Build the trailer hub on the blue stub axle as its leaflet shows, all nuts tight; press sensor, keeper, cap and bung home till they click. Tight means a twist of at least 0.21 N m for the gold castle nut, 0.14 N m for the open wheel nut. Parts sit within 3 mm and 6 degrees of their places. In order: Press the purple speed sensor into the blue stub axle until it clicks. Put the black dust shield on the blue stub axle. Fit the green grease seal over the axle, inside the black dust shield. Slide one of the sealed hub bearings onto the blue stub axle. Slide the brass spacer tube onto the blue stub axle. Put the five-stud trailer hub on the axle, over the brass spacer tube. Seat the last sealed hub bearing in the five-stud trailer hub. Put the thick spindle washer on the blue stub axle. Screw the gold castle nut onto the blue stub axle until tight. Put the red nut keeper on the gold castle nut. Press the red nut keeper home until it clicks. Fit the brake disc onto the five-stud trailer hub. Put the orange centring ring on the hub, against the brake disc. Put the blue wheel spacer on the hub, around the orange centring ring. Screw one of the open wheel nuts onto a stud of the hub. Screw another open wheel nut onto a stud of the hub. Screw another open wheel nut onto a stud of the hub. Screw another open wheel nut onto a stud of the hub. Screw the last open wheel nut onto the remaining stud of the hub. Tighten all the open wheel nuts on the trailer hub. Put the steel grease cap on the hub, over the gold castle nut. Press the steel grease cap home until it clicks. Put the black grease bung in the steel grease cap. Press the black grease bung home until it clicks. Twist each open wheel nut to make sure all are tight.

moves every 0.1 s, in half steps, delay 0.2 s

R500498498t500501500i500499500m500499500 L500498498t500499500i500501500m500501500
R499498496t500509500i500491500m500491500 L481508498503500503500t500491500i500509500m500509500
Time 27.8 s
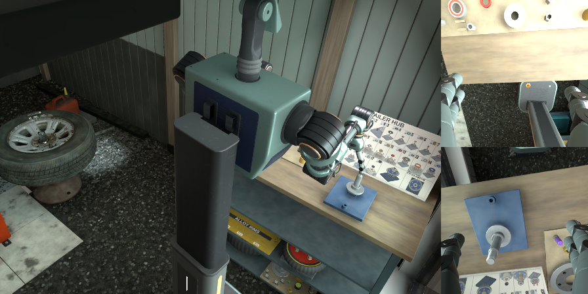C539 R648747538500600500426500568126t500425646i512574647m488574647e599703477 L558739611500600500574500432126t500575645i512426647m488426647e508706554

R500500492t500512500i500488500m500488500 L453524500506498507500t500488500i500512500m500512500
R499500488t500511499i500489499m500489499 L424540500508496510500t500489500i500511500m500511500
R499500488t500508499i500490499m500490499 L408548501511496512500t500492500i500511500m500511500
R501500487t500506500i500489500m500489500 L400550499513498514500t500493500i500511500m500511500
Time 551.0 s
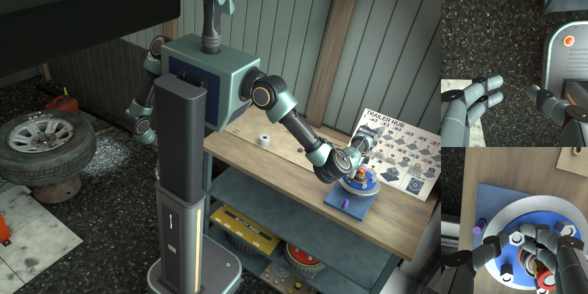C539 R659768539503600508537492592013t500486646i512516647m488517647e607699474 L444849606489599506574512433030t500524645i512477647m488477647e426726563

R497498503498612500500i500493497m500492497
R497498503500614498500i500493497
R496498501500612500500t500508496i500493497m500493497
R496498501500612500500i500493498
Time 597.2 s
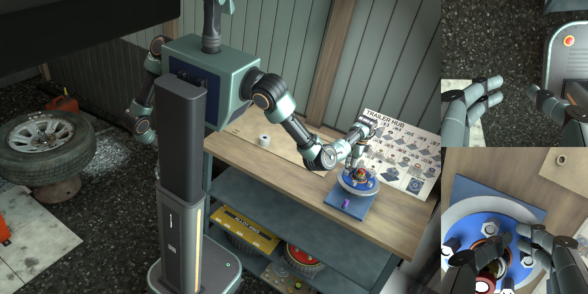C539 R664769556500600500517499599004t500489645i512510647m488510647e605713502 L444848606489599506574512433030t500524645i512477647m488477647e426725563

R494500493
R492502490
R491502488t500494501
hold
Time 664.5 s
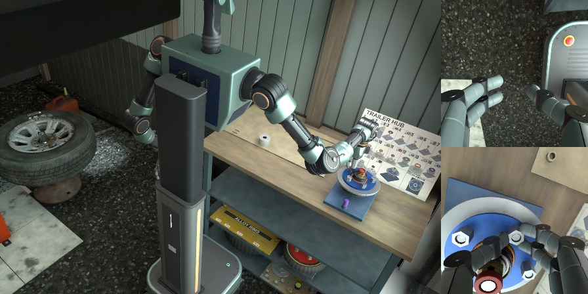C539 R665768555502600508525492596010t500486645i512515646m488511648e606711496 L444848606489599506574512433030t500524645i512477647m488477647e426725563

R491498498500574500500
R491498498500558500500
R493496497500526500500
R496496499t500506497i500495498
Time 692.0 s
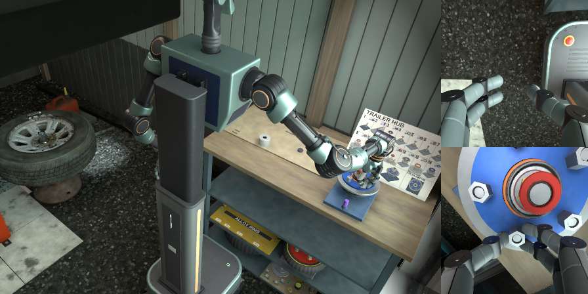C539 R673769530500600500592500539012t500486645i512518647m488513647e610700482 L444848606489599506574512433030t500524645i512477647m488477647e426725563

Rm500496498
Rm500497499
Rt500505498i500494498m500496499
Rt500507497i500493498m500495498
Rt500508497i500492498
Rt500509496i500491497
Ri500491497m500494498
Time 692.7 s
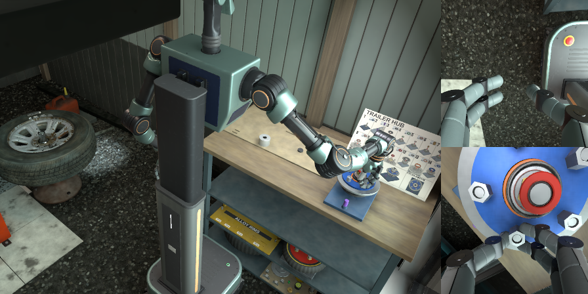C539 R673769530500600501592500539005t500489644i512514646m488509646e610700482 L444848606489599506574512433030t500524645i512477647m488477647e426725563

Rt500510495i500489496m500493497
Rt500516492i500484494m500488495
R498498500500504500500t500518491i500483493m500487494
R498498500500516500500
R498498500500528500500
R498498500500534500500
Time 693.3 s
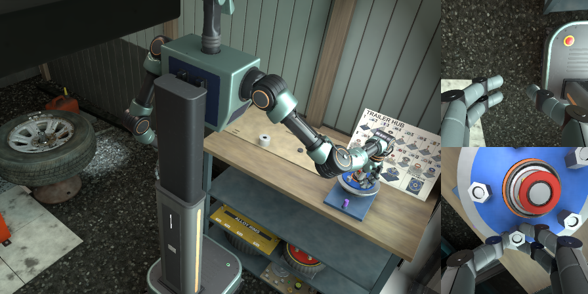C539 R673769530500600501593499537006t500489644i512514647m488509646e610700482 L444848606489599506574512433030t500524645i512477647m488477647e426725563

R498498500500536500500t500521489i500481492m500485493
R498498500500536502500t500519490i500483492
R498498502500536502500t500517491i500484493m500487494
R498498502498536500500t500519490i500482492m500485493
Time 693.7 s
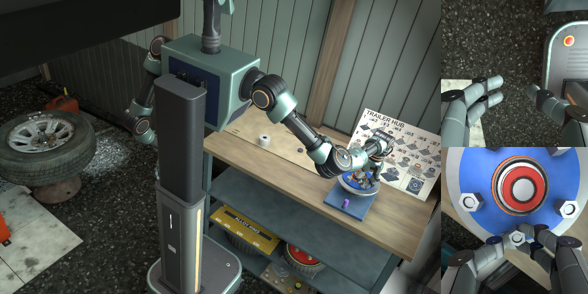C539 R673769530501600501599499513004t500490644i512514647m488508645e610700482 L444848606489599506574512433030t500524645i512477647m488477647e426725563

R498498502500536500500t500520489i500481492m500485493
R498498502500536502500t500519490i500483493m500486494
R498500502500536502500i500483492
R499498504500534500500i500482492m500488494
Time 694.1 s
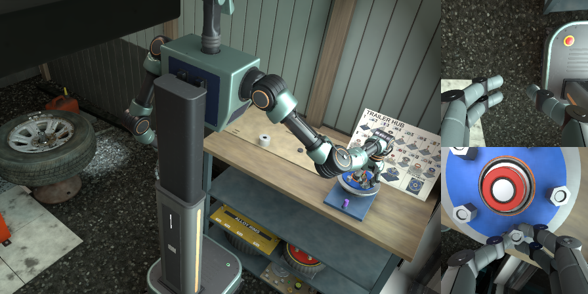C539 R673769530501600500599499487002t500490644i512512646m488507645e610701482 L444848606489599506574512433030t500524645i512477647m488477647e426725563

R499498504500532500500t500517491i500483493m500499500
R500498502500522500500t500513493i500484493m500508504
R500498502500508500500t500511494i500486494m500511505
R500500502500488500500t500509496i500487495m500512506
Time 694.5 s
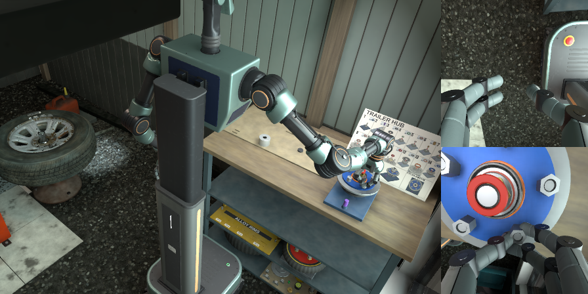C539 R672769530500600500593500464000t500492644i512514647m488496640e610701482 L444848606490599506574512433030t500524645i512477647m488477647e426726563

R502500500502476500500t500508496i500487495m500512505
R502500500502480500500
Rm500513506
Ri500484494
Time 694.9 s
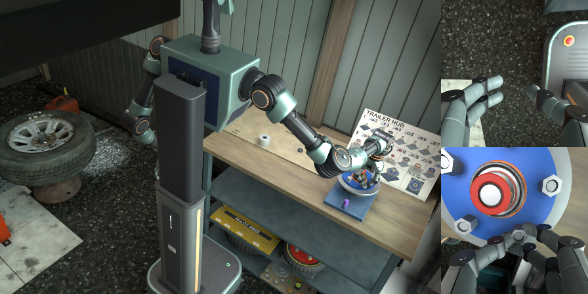C539 R672769530501600500596499472000t500492644i512518648m488498641e610701482 L444848606490599506574512433030t500524645i512477647m488477647e426725563

Rt500510495i500482493m500512505
Ri500479491m500509504
Ri500483493m500506503
R498502500500508502500t500507497i500483494m500507504
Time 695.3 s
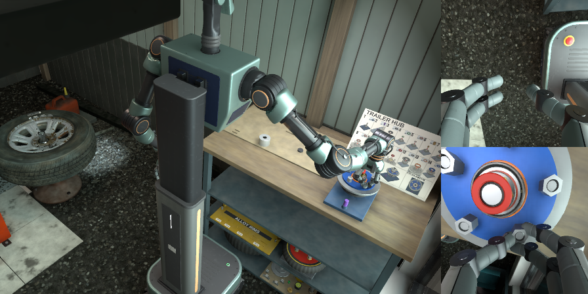C539 R673769530501600500596499473000t500494643i512517647m488501643e610700482 L444848606490599506574512433030t500524645i512477647m488477647e426725563

R498502500500522502500
R498502500498534502500t500508496
R498502500498538500500t500508497
R496502501500530500500t500505498i500485494m500506502
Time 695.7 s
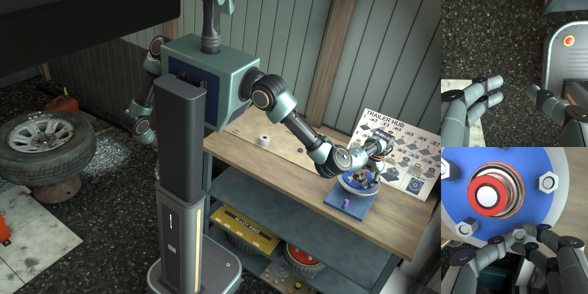C539 R673768530501600501593499464000t500493643i512516647m488502644e610700482 L444848606490599506574512433030t500524645i512477647m488477647e426725563

R498502500500516502500t500504499i500489497m500498499
Rt500502499i500491497m500498498
Rt500502499i500492498m500499499
Rt500501500i500493498m500502501
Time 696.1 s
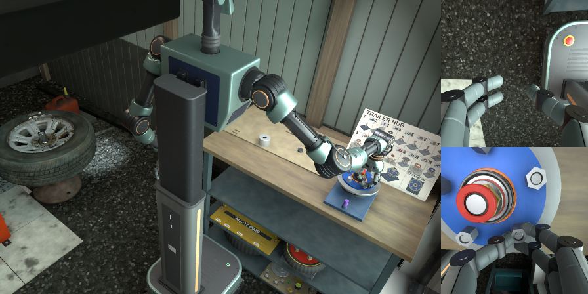C539 R673769530501600500585500448002t500492644i512516648m488506646e610701482 L444848606490599506574512433030t500524645i512477647m488477647e426725563

Rt500501500i500496499m500501501
Ri500499500m500499500
Rt500500499i500501500m500501500
Rt500498500i500503500m500503500
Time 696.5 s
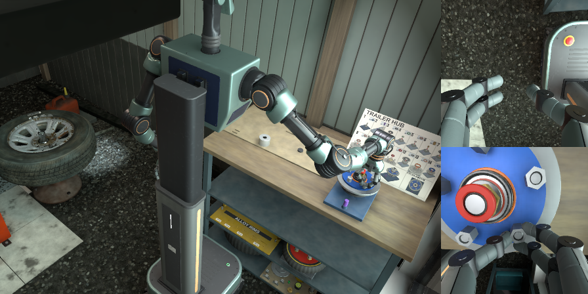C539 R673769530500600500585500448003t500490645i512516648m488506646e610701482 L444848606490599506574512433030t500524645i512477647m488477647e426725563

Rt500497500i500504500m500505500
Rt500491500i500507499m500513500
Rt500491500i500504499m500512501
Ri500500499m500510501
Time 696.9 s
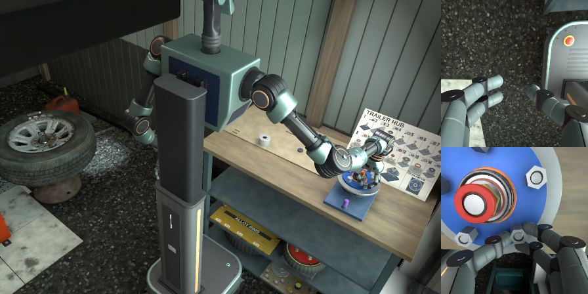C539 R673769530500600500585500448009t500488645i512520648m488509645e610701483 L444848606489599506574512433030t500524645i512477647m488477647e426726563

Rt500497501
Rt500498501m500502501
hold
Ri500499500
R498488498500496500500
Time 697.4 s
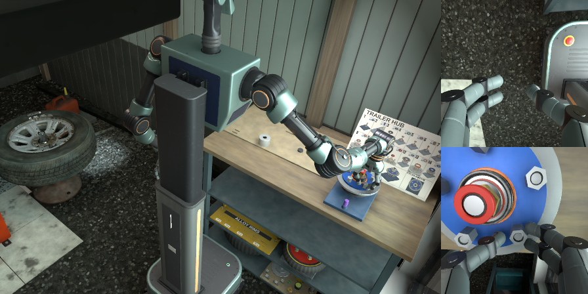C539 R673769530500600500585500448024t500479646i512521647m488520647e610701483 L444848606489599506574512433030t500524645i512477647m488477647e426725563

R498474498500488500500
R498472500500474498500
R500484500500454498500
R500494500500440500500
R502498500500436502500
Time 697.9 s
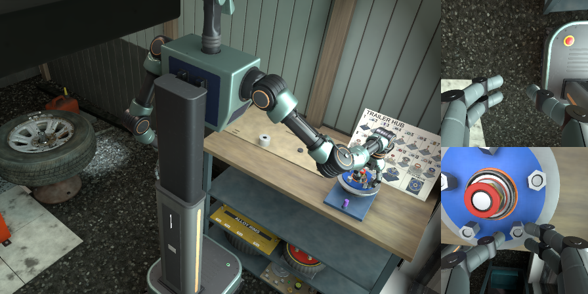C539 R673766530500600500590500456024t500479646i512520647m488520647e611699481 L444848606489599506574512433030t500524645i512477647m488477647e426725563

R502506500500446500500
R500520500500466500500
R498524500500484500500
hold
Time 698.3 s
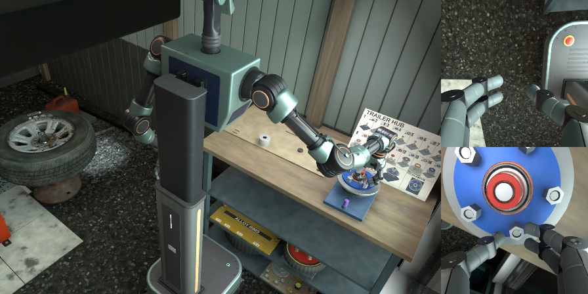C539 R674766530500600500600500497024t500479646i512520647m488520647e611699482 L444848606489599506574512433030t500524645i512477647m488477647e426725563

hold
hold
Rt500504500i500495500m500495500
R498498498t500505500m500494500
Rt500505500i500494500m500494500
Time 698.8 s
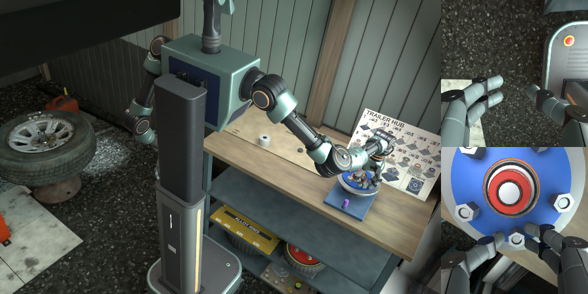C539 R674769530500600500600500504024t500479646i512520647m488520647e610701483 L444848606489599506574512433030t500524645i512477647m488477647e426725563

Rt500505500i500494500m500494500
Rt500505500i500499500m500495500
Rt500504499i500497499m500496499
Rt500508497i500493497m500493497
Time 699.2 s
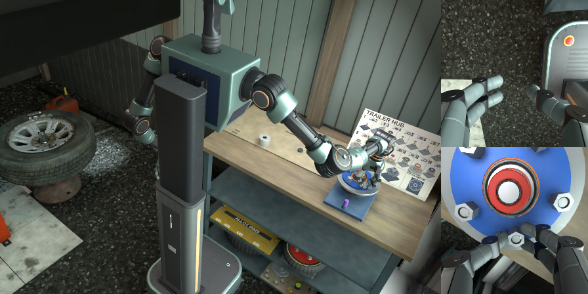C539 R674769530500600500600500504013t500484646i512515647m488514647e610701483 L444848606489599506574512433030t500524645i512477647m488477647e426725563

Rt500509496i500491497m500493497
Rm500494498
Rt500509496i500492497m500494497
hold
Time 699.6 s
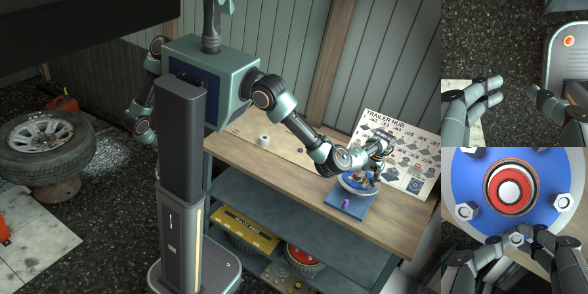C539 R674769530500600500600500504005t500489645i512512646m488509646e610701483 L444848606489599506574512433030t500524645i512477647m488477647e426725563

Rt500510496i500491497m500496498
Rt500511495i500488496m500496499
Rt500512495i500487496m500496499
Rt500513494i500487495m500497499
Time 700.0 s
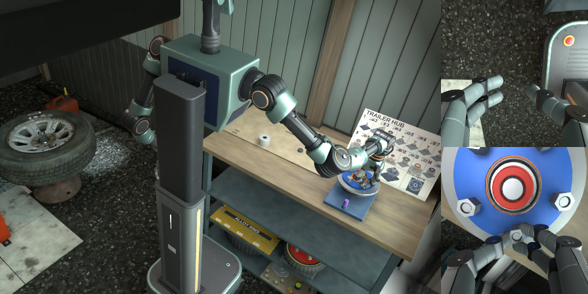C539 R673768530500600500600500505002t500489644i512513647m488504644e610701483 L444848606490599506574512433030t500524645i512477647m488477647e426725563

hold
Rt500512495
Rt500511496i500488496m500501501
Rt500510496i500489496
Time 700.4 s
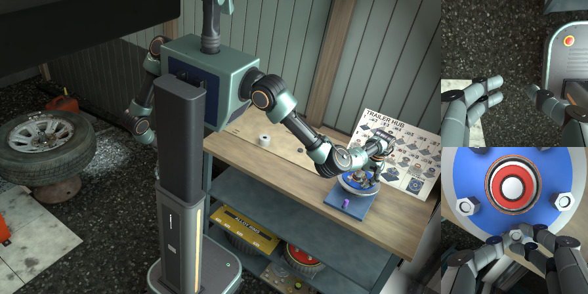C539 R673769530500600500600500505000t500490644i512513647m488500643e610701483 L444848606490599506574512433030t500524645i512477647m488477647e426726563

Rt500509496i500490496m500502501
Rt500507497i500491497m500503501
Rt500505498i500493497m500504501
Rt500504499i500494498m500504502
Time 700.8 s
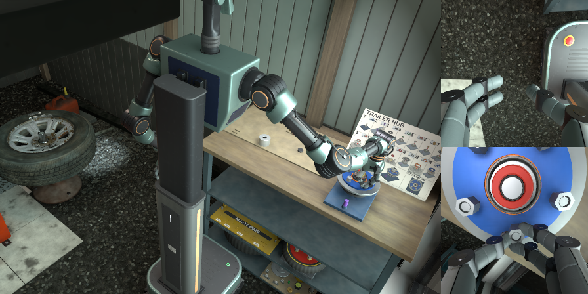C539 R673769529500600500600500505000t500490645i512513647m488501643e610701483 L444848606490599506574512433030t500524645i512477647m488477647e426725563

hold
Rt500506498i500493498m500501501
Rt500506498
Rt500504498i500495499m500501500
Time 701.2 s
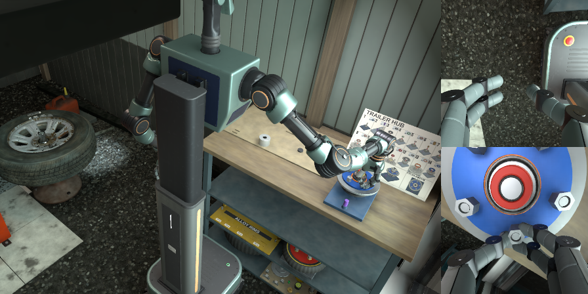C539 R673769530500600500600500505003t500489645i512512647m488505645e610701483 L444848606490599506574512433030t500524645i512477647m488477647e426725563

Rt500504499m500502501
Rt500503499i500496499
Rt500503499m500502501
Rt500502499i500497499
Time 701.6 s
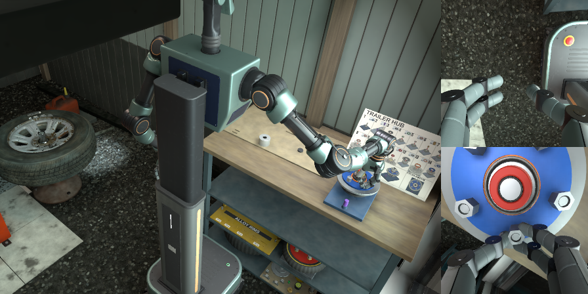C539 R673769530500600500600500504004t500488646i512512647m488505645e610701483 L444848606489599506574512433030t500524645i512477647m488477647e426725563

R498498502500512500500m500502500
R498498502500526500500
R498498502500524500500
hold
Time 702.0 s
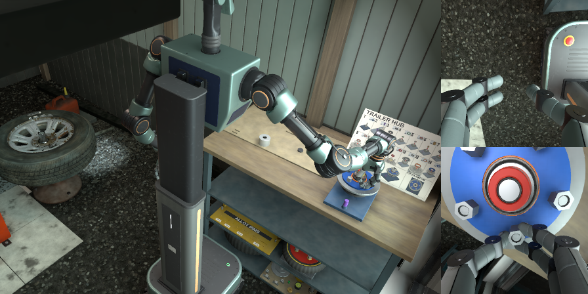C539 R674769530500600500600500501005t500487646i512512647m488507646e610701483 L444848606489599506574512433030t500524645i512477647m488477647e426725563

Rt500504499m500499500
Rt500505498i500495498
Rm500498499
R498498500500502500500t500503499i500496499m500499500
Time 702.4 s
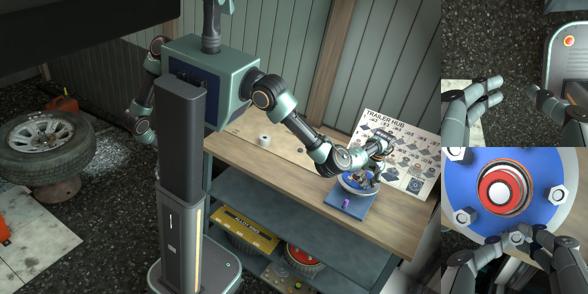C539 R674769530500600500600500491006t500488646i512512647m488508646e610701483 L444848606489599506574512433030t500524645i512477647m488477647e426725563

R498500500500512500500
R498500502500524500500t500504499m500498500
R498500502500532500500m500499500
R498500500500534500500t500503499
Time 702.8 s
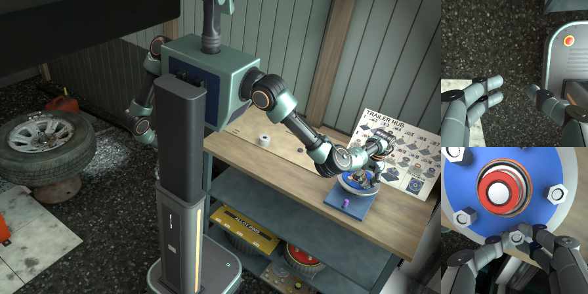C539 R674769530500600500599500487005t500488646i512512647m488508646e610701483 L444848606489599506574512433030t500524645i512477647m488477647e426725563

R500500502502536500500
R500502502502536500500t500503499i500497499
R500500502500526500500i500498499
R500500500500512500500m500499499
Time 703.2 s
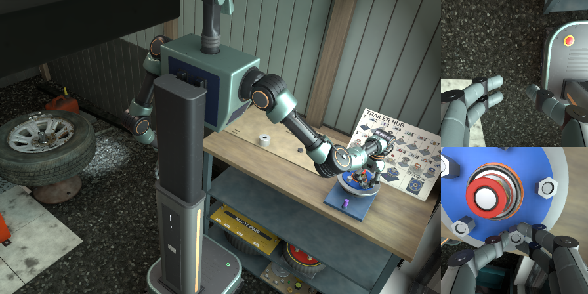C539 R673769530500600500594500465005t500488646i512511647m488508647e610701483 L444848606490599506574512433030t500524645i512477647m488477647e426725563

hold
Rt500502499
Rm500499500
hold
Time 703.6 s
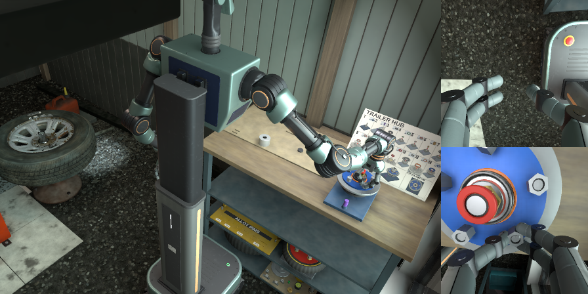C539 R674769531501600500589500454005t500487646i512511647m488509647e610701483 L444848606490599506574512433030t500524645i512477647m488477647e426726563

hold
hold
hold
hold
hold
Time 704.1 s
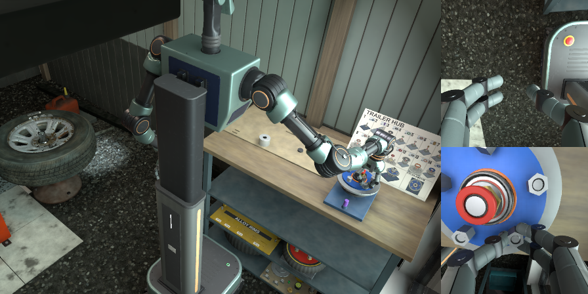C539 R674769531500600500589500454005t500487646i512510646m488509647e610701483 L444848606489599506574512433030t500524645i512477647m488477647e426725563

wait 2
Rt500506499i500497500m500498499
Rt500508499i500496500m500497499
Ri500495500m500496499
Rt500509498i500494499m500494498
Rt500511496i500493498m500493497
Rt500512495i500492497m500492497
Rt500513493i500494497m500490496
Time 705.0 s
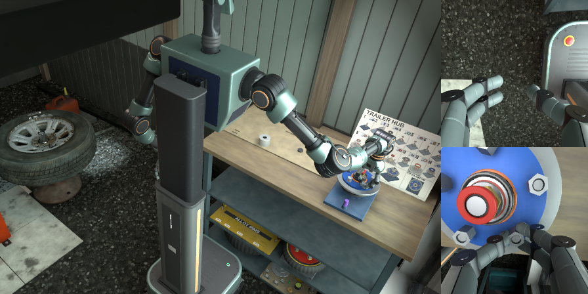C539 R674769531501600500589499454004t500489647i512510648m488510648e610701483 L444848606490599506574512433030t500524645i512477647m488477647e426725563

Rt500512494i500496498m500490496
Rt500510494m500490496
Rt500504497m500489496
Rt500502498m500492497
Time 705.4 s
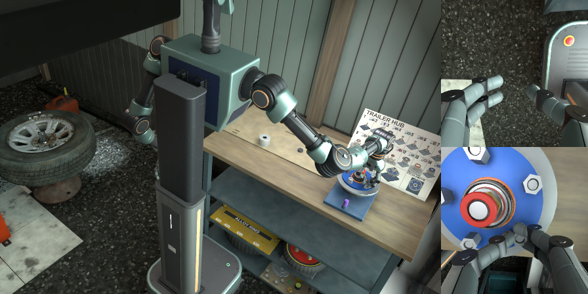C539 R674768532503600501589498454001t500493645i512506647m488516649e610700483 L444849606489599506574512434030t500524645i512477647m488477647e426725563

Rt500501500
Rt500501501i500501500
R494504493498506502500
R494504493498514502500t500504501i500502501
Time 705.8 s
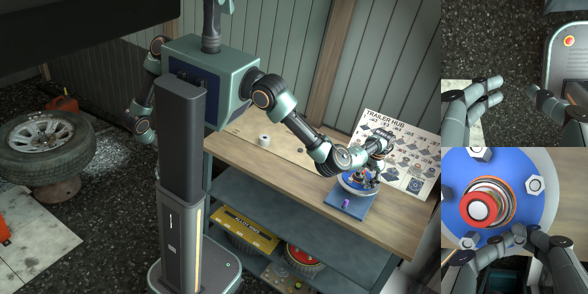C539 R674768532501600501589499454002t500491645i512504646m488516648e610701483 L444849606489599506574512433030t500524645i512477647m488477647e426725563

R494504493500522502500t500505499i500503501
R494504493500530502500t500506498
R496504493498536502500t500507496i500505502
R496502493498536500500
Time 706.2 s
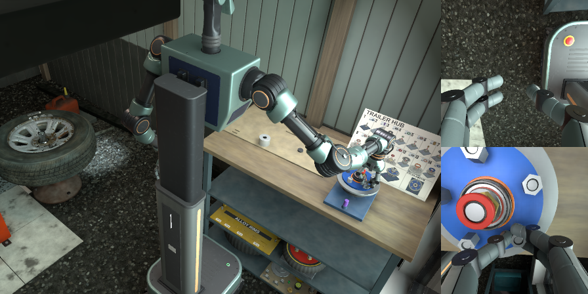C539 R674768531501600501585500447002t500490647i512503645m488515648e610701484 L444849606489599506574512433030t500524645i512477647m488477647e426725563

R497502495500534500500t500500499
R499500494500530500500t500499499
R499500494500530500500
R497500495498528500500t500503498i500504502
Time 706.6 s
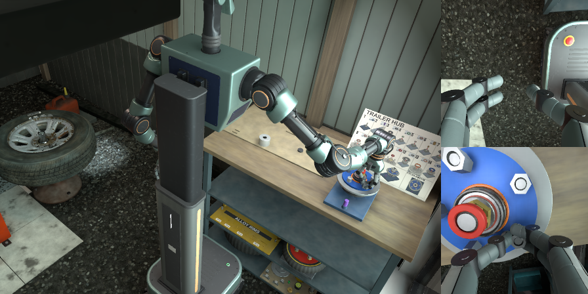C539 R674769532501600500570500428001t500491646i512503645m488515648e610701484 L444849606489599506574512433030t500524645i512477647m488477647e426725563

R495498497498518500500t500505498
Rt500508498m500494498
hold
hold
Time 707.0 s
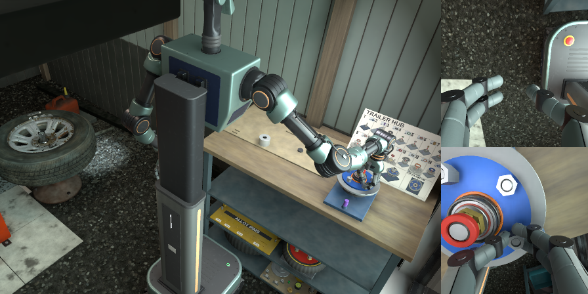C539 R674769531501600500556499417004t500488646i512505646m488514648e610702484 L444848606489599506574512433030t500524645i512477647m488477647e426725563

hold
Rt500504498
Rt500506497
R497498497t500505498m500494498
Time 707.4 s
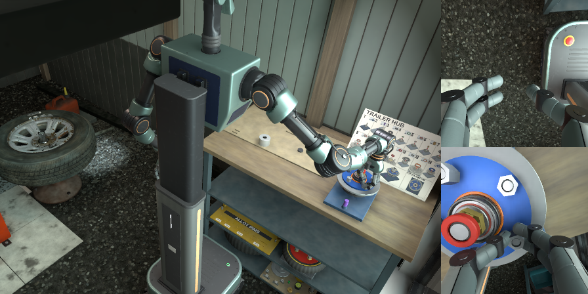C539 R674769531501600500556499417005t500489646i512506646m488515648e610702484 L444848606489599506574512433030t500524645i512477647m488477647e426725563

R498492498t500502499i500501500m500498499
R498486498t500500501m500501500
R498478498t500498500i500502500m500503500
R498472498t500497500i500503500m500504500
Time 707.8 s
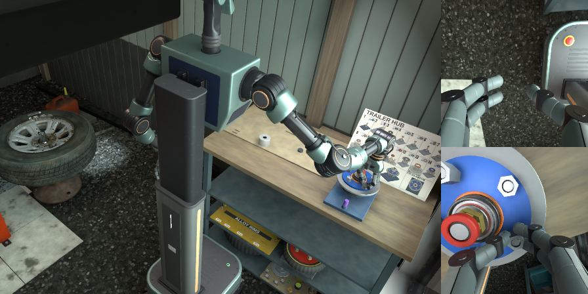C539 R674769531501600499556499417006t500488646i512507647m488515648e610702484 L444848606489599506574512433030t500524645i512477647m488477647e426726563

R496474499t500497499i500504500m500504500
R496478499i500505500m500501500
R498480500t500499499i500504500m500497499
R500484500t500501499i500503500m500496499
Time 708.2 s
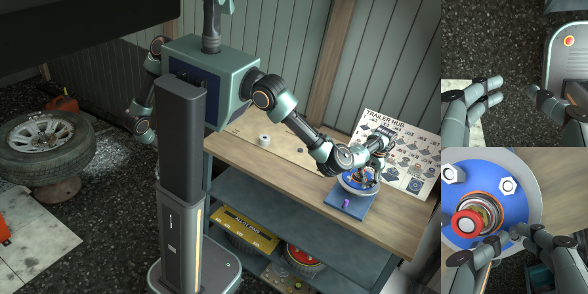C539 R674764531501600499555499417013t500484647i512510647m488519648e611699482 L444848606489599506574512433030t500524645i512477647m488477647e426725563

R498490500m500496499
hold
hold
R498498498500498500500i500501500
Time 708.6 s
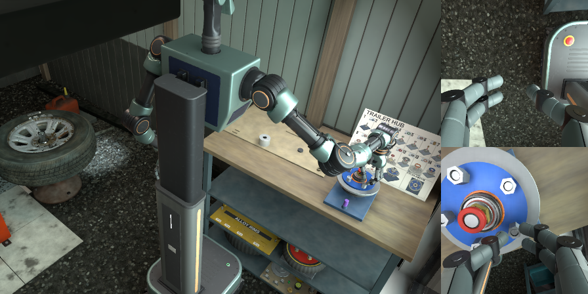C539 R674761531501600500555499417014t500484646i512514647m488516647e612697481 L444848606489599506574512433030t500524645i512477647m488477647e426725563

R498498498502482500500t500495500i500506500m500505500
R496498499502464500500
R494498499500450500500
R492500500500442500500
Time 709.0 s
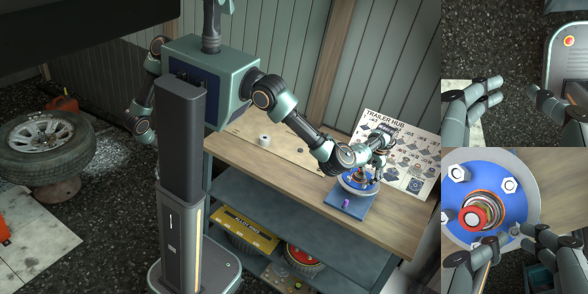C539 R674762531500600500560500420016t500483646i512516647m488516647e612697481 L444848606489599506574512433030t500524645i512477647m488477647e426725563

R492500500500436502500
R493502497500436502500
R493504497500438500500
R494510499500444500500
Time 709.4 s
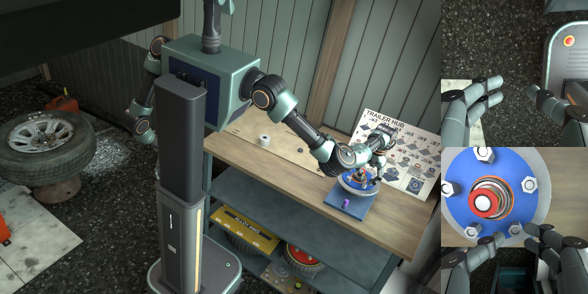C539 R673762530500600500586500449024t500479646i512520647m488520647e612697480 L444848606489599506574512433030t500524645i512477647m488477647e426725563

R496526499500464500500
R496538501500486500500
R498528498
hold
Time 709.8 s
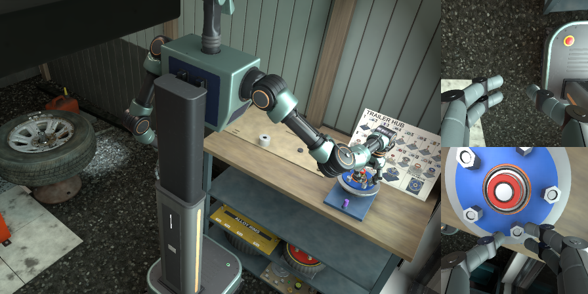C539 R672765530499600500599501485024t500479646i512520647m488520647e611699481 L444848606489599506574512433030t500524645i512477647m488477647e426725563

hold
hold
Rt500506500i500495500m500494500
hold
R498498500t500506500i500495500m500494500
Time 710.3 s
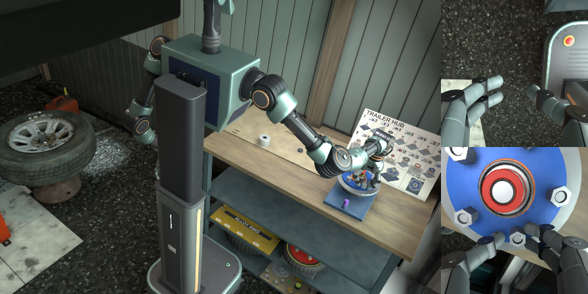C539 R672769530499600500599501486024t500479646i512520647m488520647e610701482 L444848606489599506574512433030t500524645i512477647m488477647e426725563

Rt500506500i500500499m500494500
Rt500505498i500495498m500495498
Rt500516492i500487495m500487494
Rt500526485i500477491m500479489
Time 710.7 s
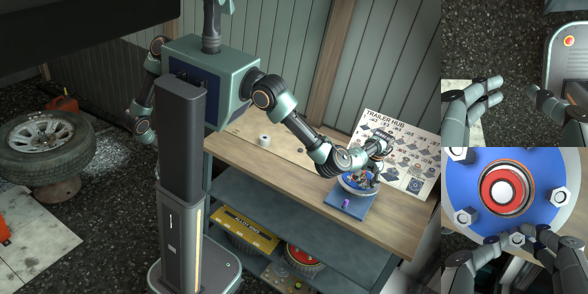C539 R672769530499600500599501486011t500486646i512516646m488513647e610701482 L444848606489599506574512433030t500524645i512477647m488477647e426725563

Rt500522488i500480492m500481491
Rt500523487
Ri500480491
Rt500522488
Ri500481491
